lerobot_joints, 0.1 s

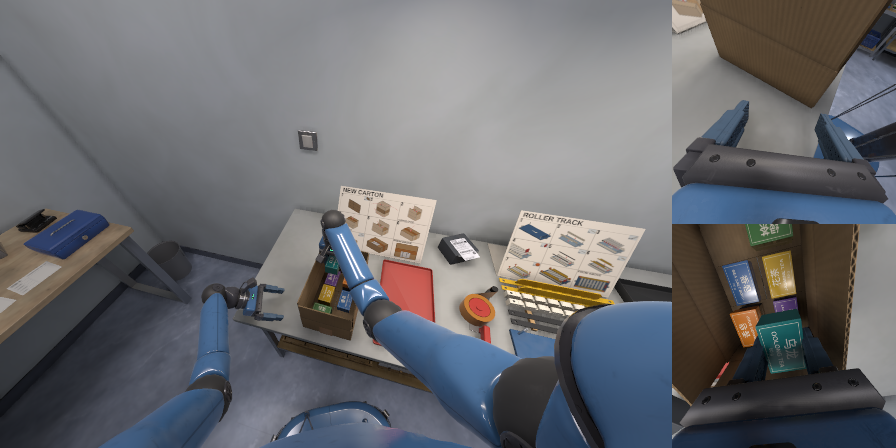R joints -14 32 74 0 -106 40, 603 -89 154, -1 0 -100, 44 90 -1, 48. L joints 13 16 65 56 -98 74, 508 131 75, -3 -85 -53, -100 3 0, 94. Torso joints 774. Base. Camera 112 -13 881, 69 -12 -72, -17 -99 0
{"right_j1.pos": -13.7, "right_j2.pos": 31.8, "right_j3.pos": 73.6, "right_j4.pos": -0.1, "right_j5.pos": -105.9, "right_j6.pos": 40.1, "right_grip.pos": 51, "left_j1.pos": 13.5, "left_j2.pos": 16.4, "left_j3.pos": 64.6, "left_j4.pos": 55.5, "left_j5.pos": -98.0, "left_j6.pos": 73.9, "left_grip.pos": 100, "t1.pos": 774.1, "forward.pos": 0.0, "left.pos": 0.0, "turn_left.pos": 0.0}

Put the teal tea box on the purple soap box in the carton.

{"right_j1.pos": -13.9, "right_j2.pos": 31.9, "right_j3.pos": 63.3, "right_j4.pos": 0.1, "right_j5.pos": -95.3, "right_j6.pos": 40.0, "right_grip.pos": 40, "left_j1.pos": 13.5, "left_j2.pos": 16.3, "left_j3.pos": 64.6, "left_j4.pos": 55.6, "left_j5.pos": -98.0, "left_j6.pos": 73.9, "left_grip.pos": 100, "t1.pos": 774.2, "forward.pos": 0.0, "left.pos": -0.1, "turn_left.pos": 0.0}
